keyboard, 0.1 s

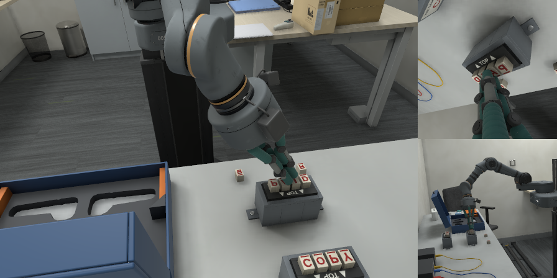R 128 390 388, 50 86 6, -85 51 -11, 2. Camera 490, -3 61 79, 100 5 0

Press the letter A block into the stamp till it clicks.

> a1 r8 s1 x2
